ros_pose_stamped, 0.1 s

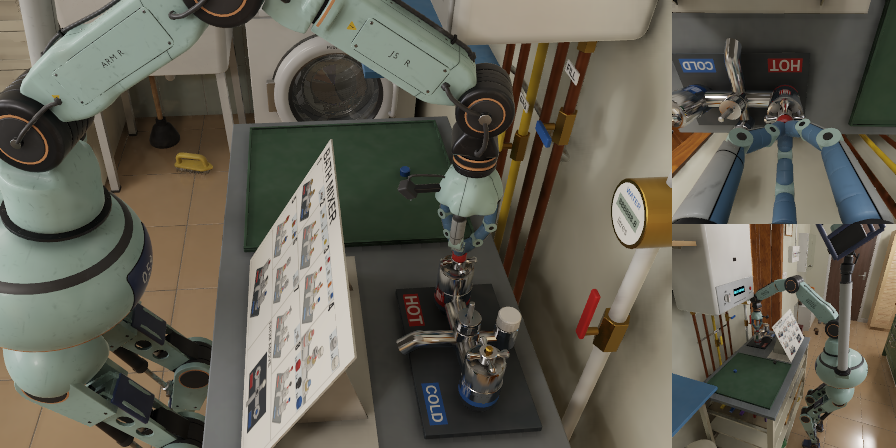R 581 -118 160, 1 -1 -100, 49 87 0, 0, tips 0 -5 146, 6 4 146, -5 4 146. Base. Camera 349 -807 827, 4 75 -66, 100 -6 0
pose: {position: {x: 0.5809, y: -0.1184, z: 0.1599}, orientation: {x: 0.251, y: 0.968, z: -0.004, w: 0.007}}
gripper: {position: 0.0000}
thumb: {thumb_x: 0.0000, thumb_y: -0.0051, thumb_z: 0.1458}
index: {index_x: 0.0063, index_y: 0.0045, index_z: 0.1458}
middle: {middle_x: -0.0050, middle_y: 0.0044, middle_z: 0.1459}
base: {forward: 0.0000, left: 0.0000, turn_left: 0.000}

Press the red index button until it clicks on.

pose: {position: {x: 0.5810, y: -0.1169, z: 0.1469}, orientation: {x: 0.251, y: 0.968, z: -0.002, w: -0.002}}
thumb: {thumb_x: 0.0000, thumb_y: 0.0039, thumb_z: 0.1418}
index: {index_x: -0.0057, index_y: -0.0035, index_z: 0.1388}
middle: {middle_x: 0.0060, middle_y: -0.0036, middle_z: 0.1389}
base: {forward: 0.0001, left: 0.0001, turn_left: 0.000}
